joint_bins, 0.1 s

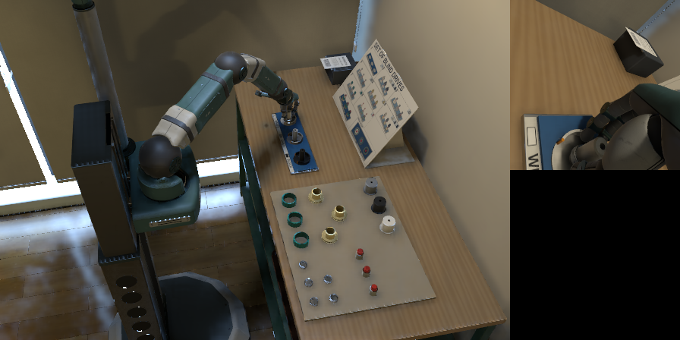R joints -44 68 71 4 0, 550 503 42, 0 0 -100, 71 70 0, 23, tips 15 26 125, 24 64 126, 6 65 125. Torso joints 677. Base. Camera 120 -1072 1434, 13 68 -72, 98 -20 -1

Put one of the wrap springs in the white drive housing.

128 121 133 130 128 107 128 127 128 128 131 128 128 130 128 128 128 128 128
